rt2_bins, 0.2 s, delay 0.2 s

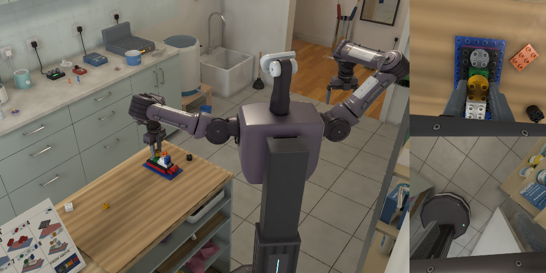R 422 -379 335, 0 0 -100, 0 -100 0, 110. L 406 502 99, 0 0 -100, 75 -66 0, 30. Base. Camera -1190 322 1270, 82 -3 -56, -5 -100 -2

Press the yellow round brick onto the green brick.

0 128 128 128 128 128 128 0 127 128 122 128 128 126 255 128 128 128
